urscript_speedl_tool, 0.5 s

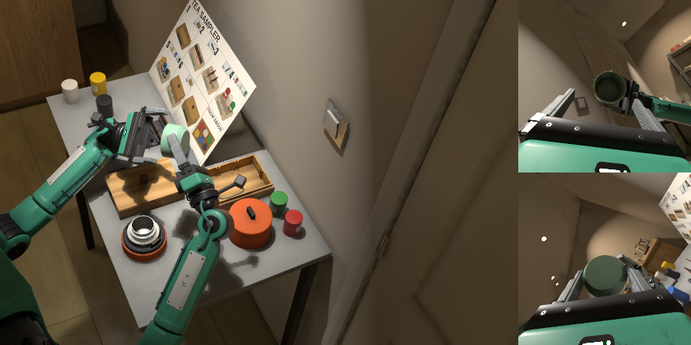R -83 1112 976, -45 -38 80, 28 80 54, 77. L -138 1150 1025, 63 -60 -49, -18 51 -84, 110. Camera 1418, 7 78 63, 100 -9 0

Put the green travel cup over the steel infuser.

speedl(in_tool([-0.059, 0.019, -0.073, -0.18, -0.38, -0.37]), a=5) # right
rq_move(101) # right
speedl(in_tool([0.008, 0.013, -0.076, -0.32, -0.52, -0.29]), a=5) # left
rq_move(0) # left
